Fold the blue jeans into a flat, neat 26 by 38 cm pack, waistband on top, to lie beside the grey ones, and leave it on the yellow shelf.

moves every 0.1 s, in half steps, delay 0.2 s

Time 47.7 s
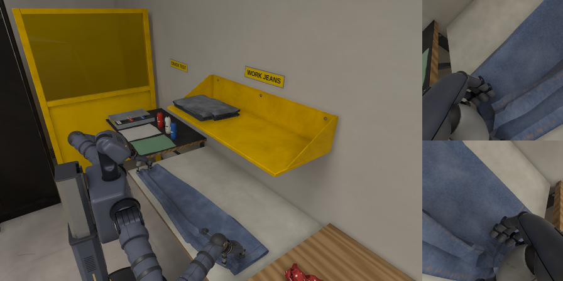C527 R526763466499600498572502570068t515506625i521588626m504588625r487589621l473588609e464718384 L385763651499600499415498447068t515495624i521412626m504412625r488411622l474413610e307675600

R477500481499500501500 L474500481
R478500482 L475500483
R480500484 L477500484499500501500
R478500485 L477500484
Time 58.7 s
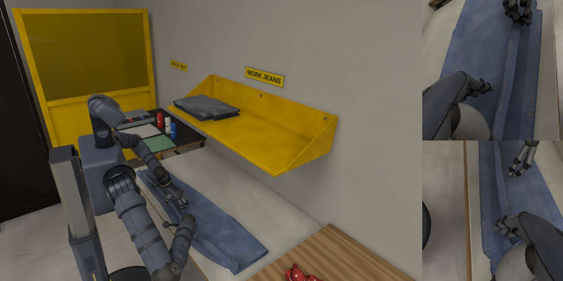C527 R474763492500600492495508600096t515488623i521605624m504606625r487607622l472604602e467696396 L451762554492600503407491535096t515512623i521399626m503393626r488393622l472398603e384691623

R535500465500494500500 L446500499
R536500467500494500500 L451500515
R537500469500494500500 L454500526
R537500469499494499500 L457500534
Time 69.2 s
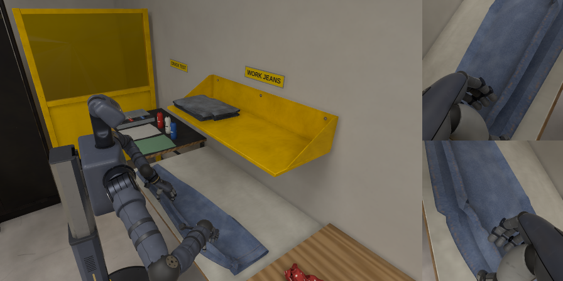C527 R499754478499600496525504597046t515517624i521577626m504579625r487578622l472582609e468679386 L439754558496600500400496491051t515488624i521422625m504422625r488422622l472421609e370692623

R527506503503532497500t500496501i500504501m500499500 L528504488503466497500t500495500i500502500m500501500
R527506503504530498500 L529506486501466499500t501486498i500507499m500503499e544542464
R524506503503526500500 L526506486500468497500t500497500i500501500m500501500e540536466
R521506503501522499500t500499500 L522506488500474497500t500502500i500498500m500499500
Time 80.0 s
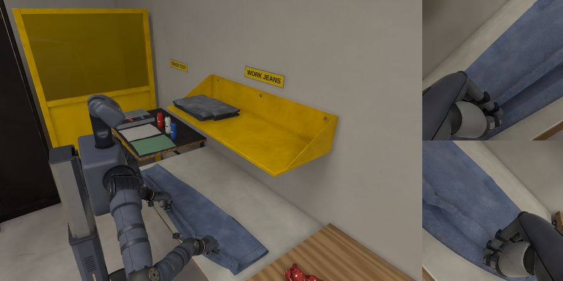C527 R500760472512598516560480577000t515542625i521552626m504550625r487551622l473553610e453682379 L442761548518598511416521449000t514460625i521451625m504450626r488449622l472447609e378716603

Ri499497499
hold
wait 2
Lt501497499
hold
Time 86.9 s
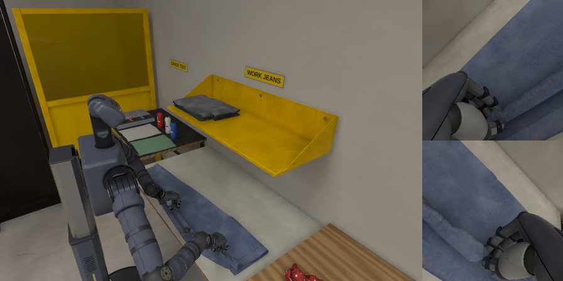C527 R510765481508599510561488578000t515539625i522555626m504553626r487551622l472553609e461692389 L452765554511599507415513448006t515467625i521445626m504445626r487449622l472444610e382713606

Rt501509497i499495498m500497498 Lt500491499m500506500
R500502500t502522492i498489496m501494496 Lt501485496i499506498m501503499
Rt504533486i498484493m501492495 Lt502473490i498513495m501506497
Rt504535484i498482492m501490495 Lt504465483i497519491m501509494
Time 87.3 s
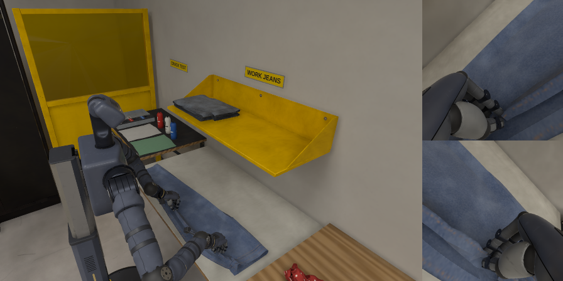C527 R510765481508599510561488578000t514537626i521553626m504550626r487547622l472549609e461692389 L452765554511599507415513448000t515464626i522449626m503450626r487453621l472450610e382713606

hold
Lm501509495
hold
Ri495483492
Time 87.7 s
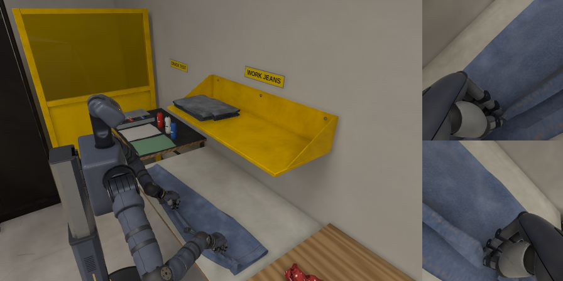C527 R510765481508599510561488578000t514541625i523553626m503551626r487547622l472549609e461692389 L452765554511599507415513448000t515461625i522449626m503451625r487453621l472451610e382713606

hold
R500498500 L499500499
R499494499 L499496499
R498490496 L499492499
R497486494 L496486499501500499500
R494482495503500500500 L494484497
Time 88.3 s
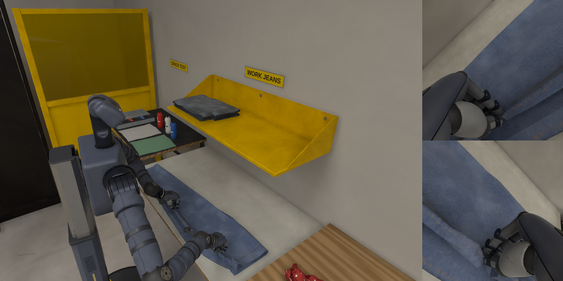C527 R510764481508599510561488578000t514542625i524552626m503551626r487547622l472549609e461691388 L452764554511599507415513448000t515461625i522449626m504451625r487453621l472451610e382713606

R491482492504498498500 L491484495501500499500
R488486489 L488484495501500496500
R488490489503500497500 L487488493
R487494488503502497500 L486494492503500497500
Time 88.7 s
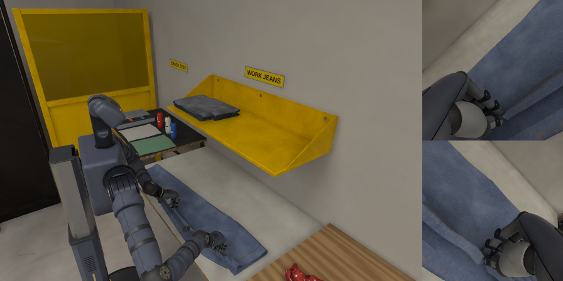C527 R509761480508599511560486578000t514542625i524552626m503552626r487547622l472549609e460688386 L451761554512599508415514449000t515461625i522449626m504451625r487453621l472451610e382713606

R484498485503500497500 L484498491503500497500
R484500485504500498500 L483500489503500497500e498504496
R484502485504500498500 L483502489503500497500
R482502487503500497500 L483504489501500496500
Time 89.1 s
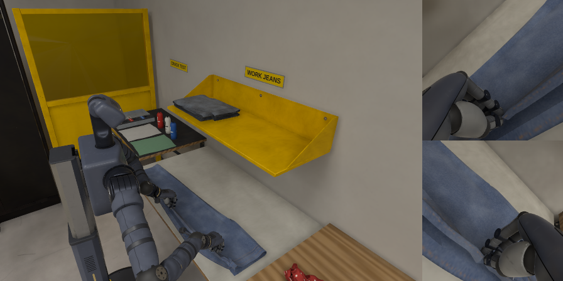C527 R505760477510599513560483578000t514542625i524552626m503552627r487547622l472549609e457685383 L448760552515598509416517449000t515461625i522449626m504451625r487453621l472451610e380714606

R484504485 L483506489
R487506488501500499500e491492492 L484506491501500499500
R490506490501500499500 L488506492
R493506493501500499500 L491504495501500499500
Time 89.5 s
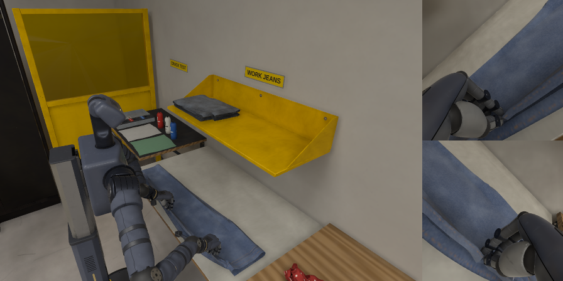C527 R502760474511598515560481578000t514542625i524552626m503552627r487547622l472549609e454684381 L445761550517598510416520449000t515461625i522449626m504451625r487453621l472451610e379715605

hold
L497500500
hold
hold
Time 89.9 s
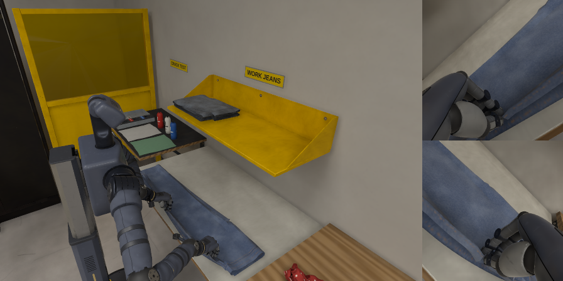C527 R501761473512598516560479577000t514542625i524552626m503552627r487547622l472549609e453684380 L443762548518598511416521449000t515461625i522449626m504451625r487453621l472451610e378716604

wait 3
R500504500494500503500 L499504501497500506500
R501508501490500507500 L501508501493500510500
R504508501489498509500 L501510501492500512500
R503508500490498507500 L501508501495500512500
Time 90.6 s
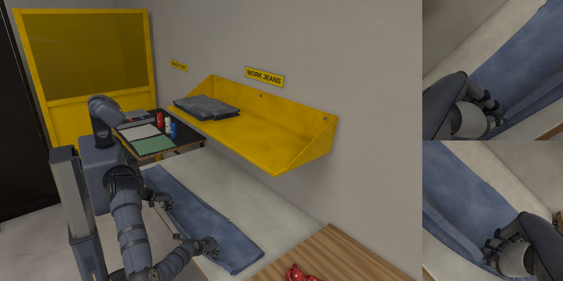C527 R500762473511598514560482578000t514542625i524552626m503552627r487547622l472549609e455684381 L443762548515598509416518449000t515461625i522449626m504451625r487453621l472451610e378716604

R500504500493500505500 L501504501496500507500
R499502499
L499500501
hold
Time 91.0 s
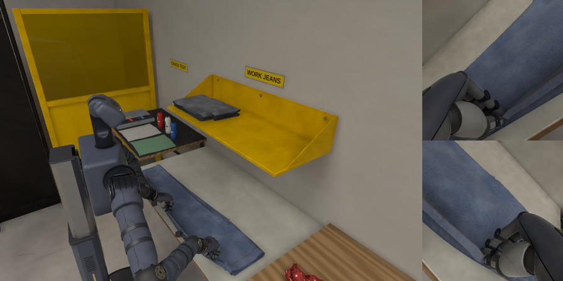C527 R501763473506599508561490579000t514542625i524552626m503552627r487547622l472549609e458683382 L443764548509599505415511448000t515461625i522449626m504451625r487453621l472451610e379716604

hold
Rt505530485 Li497518492
Rt503518492i497493496m501499497r500508501l498507501 Lt502480491i498508496m500500498r499492502l499494501
Rt502492499i497511500m501513500r498524502l497517502 Lt500506499i499488501m500487501r499480502l498481502
Rt501475500i499521500m501524499r498532501l500529500 Lt500521499i499476500m500475501r499472502l499474500
Rt502472501i499521500r500519499 Lt500528500i499477500m500472501r500476500l502476499
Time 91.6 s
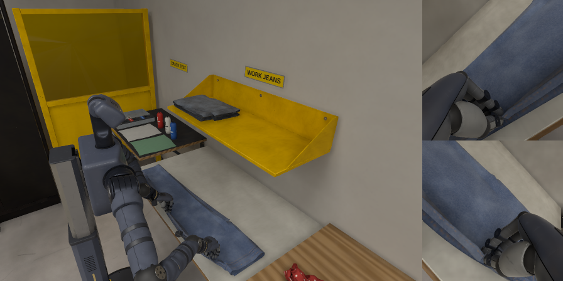C527 R501764473506599508561490579000t514543624i524553626m503553626r487549622l472551610e458683382 L443764548509599505415511448000t515461625i522448626m504450625r487451622l472450610e379715605

Rt500478500i499518499r502507498 Lt500521500i500485499m500483499r501488498l502486498
Rt500491499i499508499m500507499r502504498l502506499 Lt500509500i500492499r501494498l502493499
Rt500497500m500504500 Lt500502500r501498499
Li500498500
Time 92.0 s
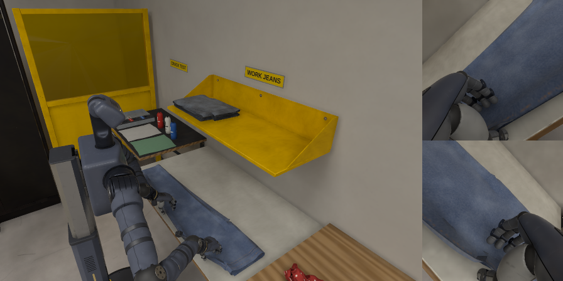C527 R501764473506599508561490579044t515517625i522576626m504576626r486576623l472579610e458683382 L443764549509599505415510448046t515484624i521424626m504421626r486422623l472421610e378715605

Lt500499500
hold
hold
R500488500500498500500t500495500i500505501m500505500r500505500l500503500 L496488504500504500500t500505500i500495500m500495500r500494500l500494500
R501474499500496500500 L493474510500508500500e499480518
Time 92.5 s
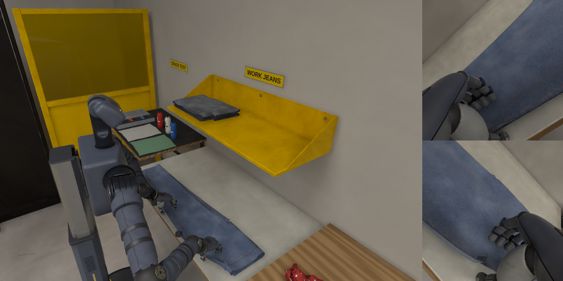C527 R501764473506599508561490579050t515514625i521579625m504580625r487580621l473582609e458683382 L443764549509599505415511448050t515486624i521421626m504421625r487420622l473419610e378715605

R504458498500492500500i500504500l500503500 L489458517500512500500r500496500e494468533
R504452498500490500500l500503500 L483450525500518500500e482456543
R507456495500482500500 L473456541500526500500e458434560
R511466491499474501500 L462466555501532501500e433408572
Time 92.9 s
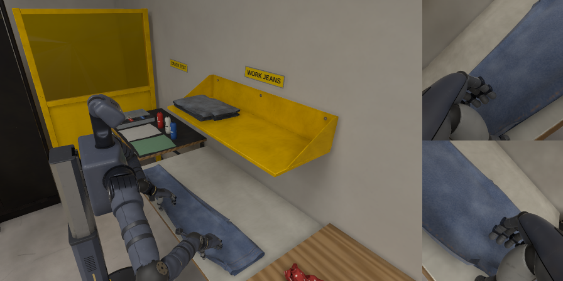C527 R501757473506599509557490581060t515509625i521584626m504584625r487584621l473585609e460678381 L441757551510599505412511454059t515490624i521416626m504416625r487415622l473413610e378712609

R517472488499472501500 L454472567501536501500
R521476486500472500500 L452478573499536501500
R519480485500472500500 L451484577499536501500
R521482484500474500500 L446482578499534501500
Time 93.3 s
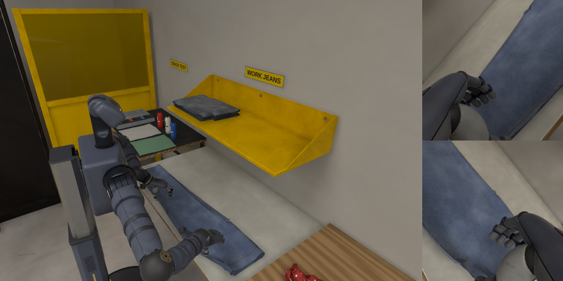C527 R504750471504600508542491590060t515509625i521584625m504584625r487585621l473587609e464667380 L433750564510599503403510477060t515491624i521416626m504416625r487415622l473413610e364693623

R521486484500474500500 L446484578499532501500
R521490486500474500500 L446488578499532501500
R519492488499474501500 L445492580499532501500
R519492488499474501500 L448494577499530501500
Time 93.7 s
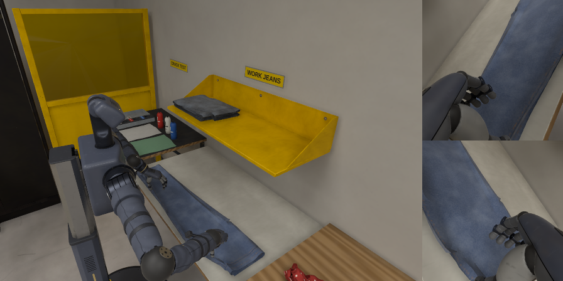C527 R508746467502600509523491597060t515509625i521584625m504584625r487585621l473587609e465664381 L422746580509600501400509502060t515491624i521416626m504416625r487415622l473413610e342664627

R515494490500478500500 L459496565499524499500
R512498492500484500500 L469496551499520499500
R512498492500486500500 L473498543500518500500
R512498492500484500500 L471498546500518500500
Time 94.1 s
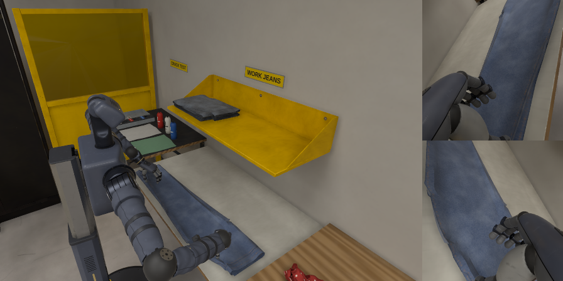C527 R512745465500600509506491599060t515509625i521584625m504584625r487585621l473587609e466667382 L412745596509600498403509522060t515491624i521416626m504416625r487415622l473413610e330646622

R514500491500480500500 L460498561500524500500
R517500491500476500500 L449500573499528501500
R517500491500474500500 L446502578499530501500
R517500491500474500500 L446504578500530500500
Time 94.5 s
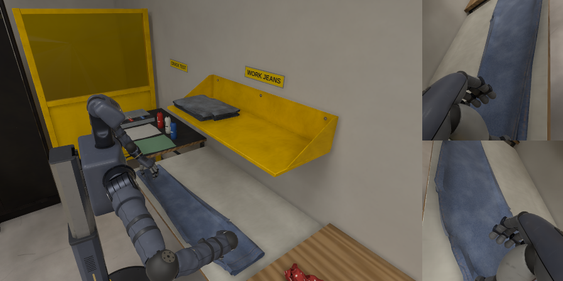C527 R515745463499600509490491599060t515509625i521584625m504584625r487585621l473587609e468672384 L402745609508600497409509540060t515491624i521416626m504416625r487415622l473413610e336632622

R517500491499474501500 L446504578500528500500
R517500491499474501500 L445504580499528501500
R517502491500474500500 L445506580500528503500
R518504492500474500500 L445508577501528501500
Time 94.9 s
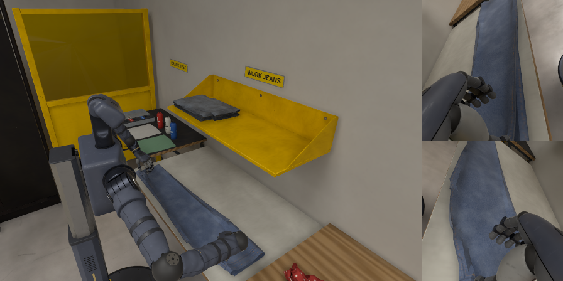C527 R518745461497600509473491596060t515509625i521584625m504584625r487585621l473587609e470676387 L392745625508600495418509557060t515491624i521416626m504416625r487415622l473413610e339630623

R517502494499474499500 L448508577500528500500
R514502494499476499500 L449508576500528500500
R512504492500480500500 L456510565501524501500
R510504495500482500500 L465510552501518501500
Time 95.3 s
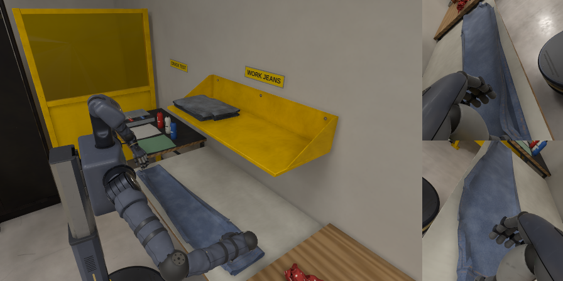C527 R522745459496600508455491589060t515509625i521584625m504584625r487585621l473587609e474682393 L381746642507600494433509573060t515491624i521416626m504416625r487415622l473413610e339637625

R508502497499486501500 L473508538500514503500
R506502497499492501500 L481504526499510501500
L491502513500504500500
R500500500
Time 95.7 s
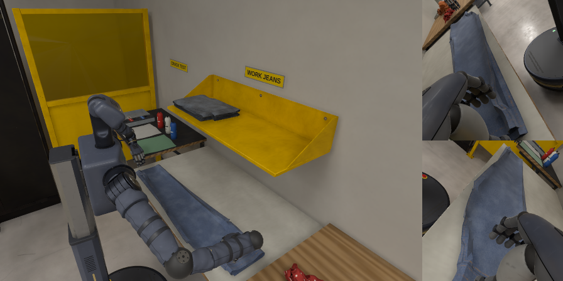C527 R524746458494600507445491583060t515509625i521584625m504584625r487585621l473587609e478684398 L373748652505600493443509581060t515491624i521416626m504416625r487415622l473413610e338648626

hold
hold
hold
hold
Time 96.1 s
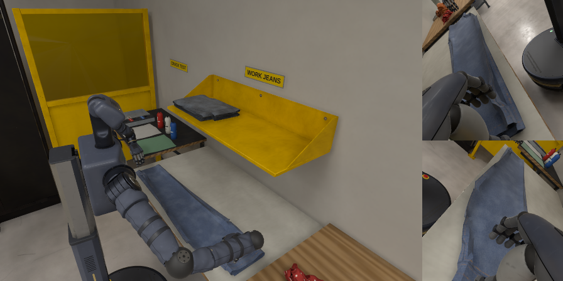C527 R524746458494600507444491582060t515509625i521584625m504584625r487585621l473587609e478685398 L373748653505600493443509582060t515491624i521416626m504416625r487415622l473413610e337651626

B506500500
B520500500
B535500500
B542500501
B540500501
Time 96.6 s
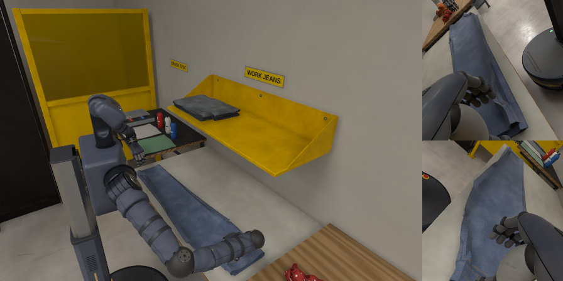C527 R528745460495600507444491583060t515509625i521584625m504584625r487585621l473587609e485685401 L377748655506600493444509582060t515491624i521416626m504416625r487415622l473413610e345651630

B529500501
hold
hold
hold
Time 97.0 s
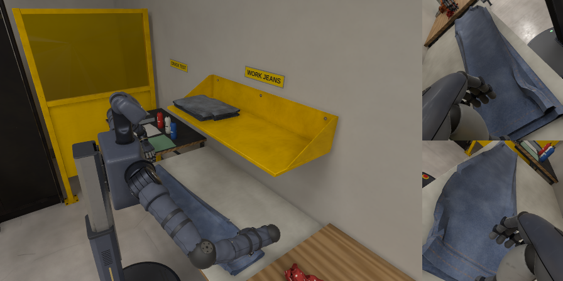C527 R543747468494600507444491583060t515509625i521584625m504584625r487585621l473587609e495685407 L392749663504600493443509582060t515491624i521416626m504416625r487415622l473413610e355651635

hold
hold
hold
hold
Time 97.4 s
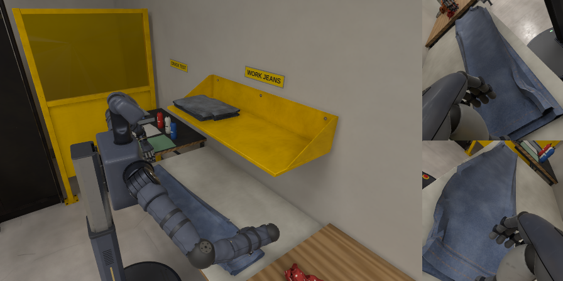C527 R542746467494600507444491582060t515509625i521584625m504584625r487585621l473587609e496685407 L390748662505600493443509582060t515491624i521416626m504416625r487415622l473413610e355651635

hold
hold
hold
R501502501 L501502501
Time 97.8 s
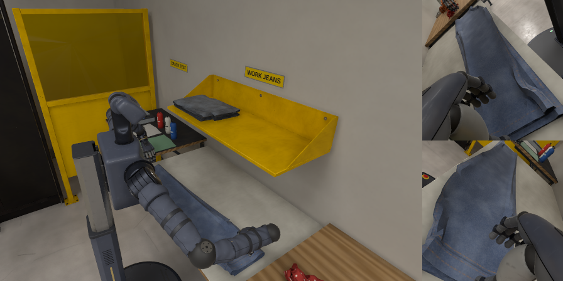C527 R542746467494600507444491583060t515509625i521584625m504584625r487585621l473587609e496685407 L390748662505600493443509582060t515491624i521416626m504416625r487415622l473413610e355651635

R500512500e500512500 L500512500e500512500
R499528499e500528500 L499528499e500528500
R500542500e500540500 L499542499e500542500
R500546500e500544500 L501546501e500546500
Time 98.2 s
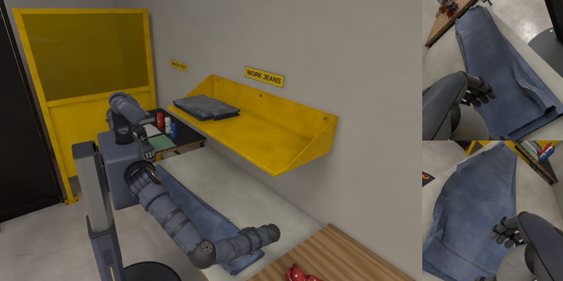C527 R542747467494600507444491583060t515509625i521584625m504584625r487585621l473587609e496686407 L391749662505600493443509582060t515491624i521416626m504416625r487415622l473413610e355652635

R500542500e500544500 L501542501e500544500
R500532500e499536499 L500532500e500532500
R500516500e500520500
hold
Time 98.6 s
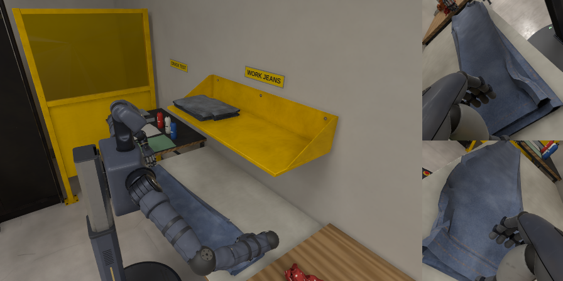C527 R542757467494600507444491583060t515509625i521584625m504584625r487585621l473587609e496697407 L391760662505600493443509582060t515491624i521416626m504416625r487415622l473413610e355663635

L500500500
hold
hold
L501504499
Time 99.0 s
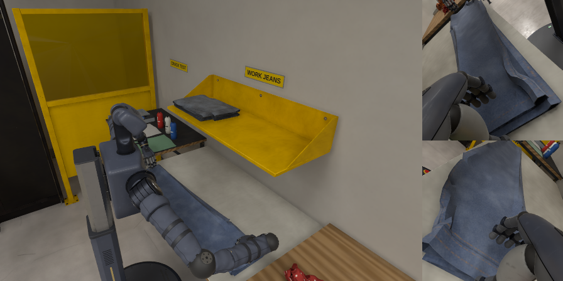C527 R542758467494600507444491583060t515509625i521584625m504584625r487585621l473587609e496697407 L391761662505600493443509582060t515491624i521416626m504416625r487415622l473413610e355663635

L501508496
L501512496
L500516494
L501518493
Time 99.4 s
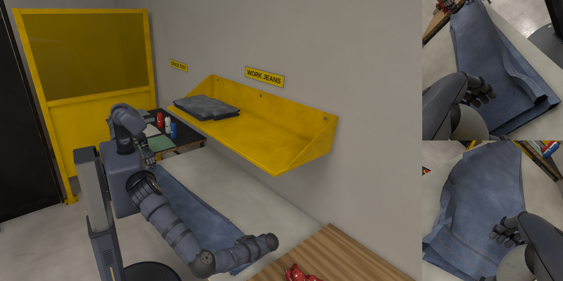C527 R542759467494600507444491583060t515509625i521584625m504584625r487585621l473587609e496697407 L391762662505600493443509582060t515491624i521416626m504416625r487415622l473413610e355664635

L503518494499500499500
L501514496
L500510497
hold
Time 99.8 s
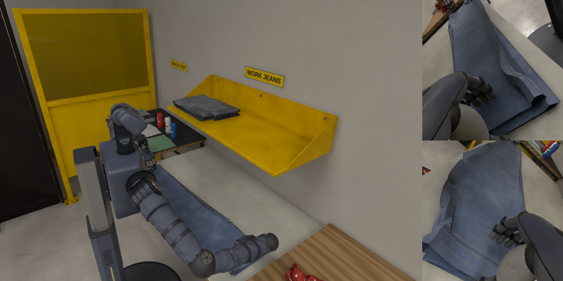C527 R542759467494600507444491583060t515509625i521584625m504584625r487585621l473587609e496697407 L391765661506600492443509582060t515491624i521416626m504416625r487415622l473413610e355667635

hold
L499506499t500494500i500504500m500505500r500505500l500504500
hold
Li500505500m500505500r500505500
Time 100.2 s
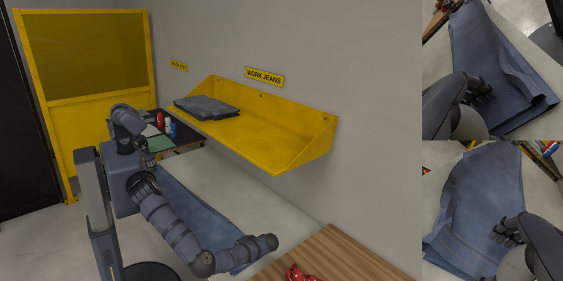C527 R542759467494600507444491583060t515509625i521584625m504584625r487585621l473587609e496697407 L391766660506600493443509582060t515491624i521416626m504416625r487415622l473413610e354668635

Lt500495500i500505500m500505500r500505500l500503499
Lt500495500i500505500m500505500r500505500
Lt500499500i500505500m500505500r500505500l500504500
Li500506500m500505500r500506500l499506500
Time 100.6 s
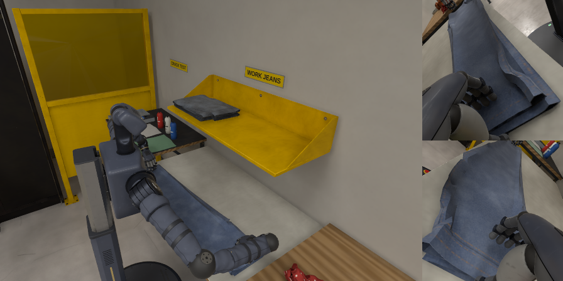C527 R542759467494600507444491583060t515509625i521584625m504584625r487585621l473587609e496697407 L391766660506600493443509582052t515489624i521421626m504422625r487421622l473418609e354668635

Li500506500m500505500r500506500
Li500506500m500505500r500506500l500505500
Li500506500m500505500r500506500l500506500
Li500507500m500505500r500506500
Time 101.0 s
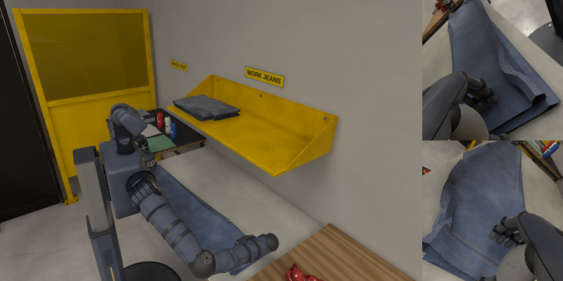C527 R542759467494600507444491583060t515509625i521584625m504584625r487585621l473587609e496697407 L391766660506600493443509582046t515488624i521427626m504427625r487429622l472424609e354668635

Li500507500m500505500r500506500l500505500
Li500508499m500505500r500506500l500505500
Lt500499500i500508499m500506500r500506500l500505500
Li500508499m500506500r500506500l500505500
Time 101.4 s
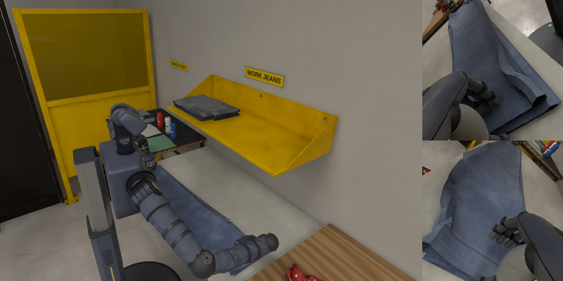C527 R542759467494600507444491583060t515509625i521584625m504584625r487585621l473587609e496697407 L391766660506600493443509582041t515489624i521433626m504433626r487436622l472430609e354668635

Lt500499500i500507499m500506499r500506500l500505500
Li500507499m500507499r500506500l500505500
Li500506499r500506499l500505500
Li500506500m500506500r500506499l501505500
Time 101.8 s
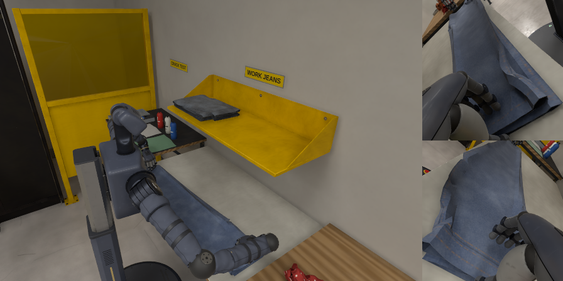C527 R542759467494600507444491583060t515509625i521584625m504584625r487585621l473587609e496697407 L392766660506600492443510582034t515489624i521441626m504438626r487445622l472438609e354668635

Li500506500m500506500r500506500l501505500
Li500507499m501506499l500505500
Li500508498m501501499r500502500l500505500
Lt500486499m501504498l500506500
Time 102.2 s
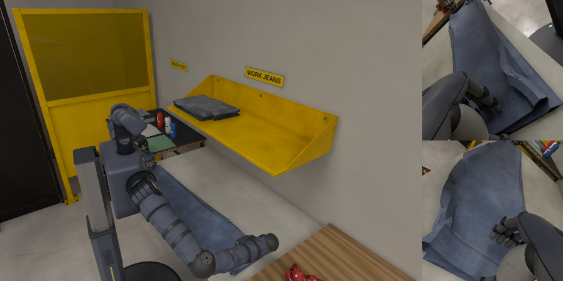C527 R542759467494600507444491583060t515509625i521584625m504584625r487585621l473587609e496697407 L392766660506599492443510582030t515489624i521445626m503443626r487451622l473443609e354668635

R499498501 Lt501475497i499511496m500506498
Lt502466492i498516493m500510496
Lt503469490i498516492m500511496
Lt503477492i498514493m501510497
